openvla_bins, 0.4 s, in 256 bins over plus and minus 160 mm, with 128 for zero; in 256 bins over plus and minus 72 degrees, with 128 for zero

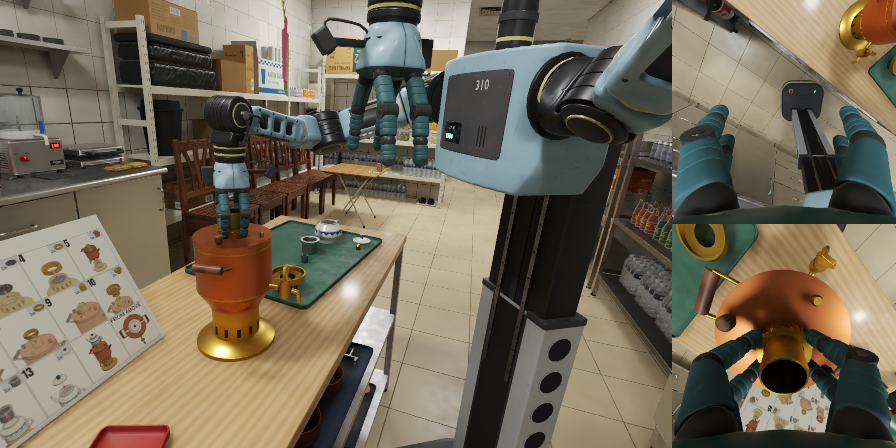R -211 5 754, -5 95 30, 38 30 -87, 41, tips 19 -29 130, 19 29 130, -19 28 131, -19 -28 131. L 58 -95 454, -4 95 31, -24 -31 92, 112, tips 19 66 131, 19 -66 131, -19 -66 131, -19 66 131. Base. Camera 510, 5 -95 -31

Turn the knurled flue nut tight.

127 130 128 128 129 128 59 128 128 128 128 128 128 128 128 128 128 128 128 128 128 128 128 128 128 255 128 128 128 128 128 128 128 128 128 128 128 128 128 128 128
